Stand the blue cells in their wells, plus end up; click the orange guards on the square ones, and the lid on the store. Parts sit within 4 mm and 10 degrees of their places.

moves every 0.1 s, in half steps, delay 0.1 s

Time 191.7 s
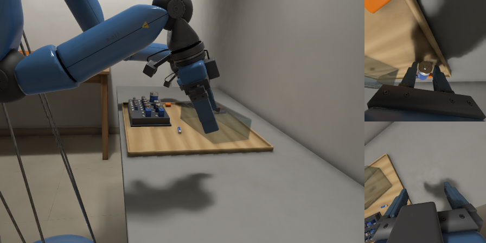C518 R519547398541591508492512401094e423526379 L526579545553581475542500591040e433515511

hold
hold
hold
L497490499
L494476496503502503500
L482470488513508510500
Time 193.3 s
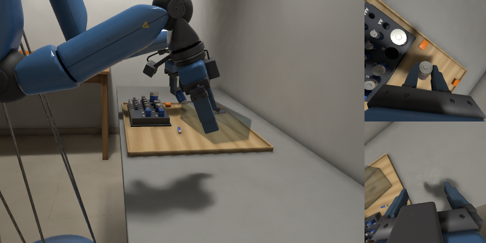C518 R519547398541591508492512401094e423526379 L499564530500594534581480556032e423522490

L438482469547528541500
L442486474546526539500
L449492480540524535500
L462502487530518526500
L478514494517510515500
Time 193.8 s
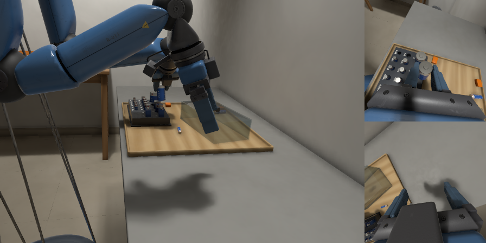C518 R519547398541591508492512401094e423526379 L483559523484567573596495527032e413525483

L490516498507504506500
L497510499
hold
L500498500500500500500
hold
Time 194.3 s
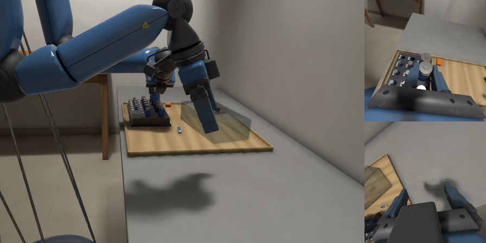C518 R519547398541591508492512401094e423526379 L480562522483559579598500522032e411525483

hold
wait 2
L499502498
L499504498501500502500
L500506500
L500508500
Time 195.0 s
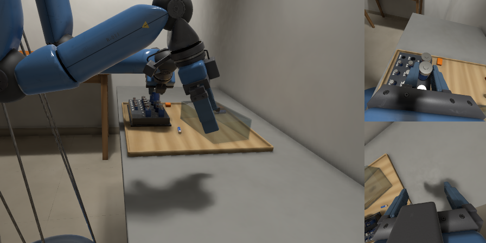C518 R519547398541591508492512401094e423526379 L480563522482559579598500522032e411525483

L500510500
L499510498
L499510498
L500510500
L500510500
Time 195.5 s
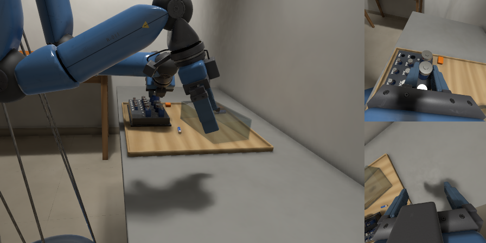C518 R519547398541591508492512401094e423526379 L480566522482559579598500522032e411525483

L500510500
L500510500
L500510500
L499508498
hold
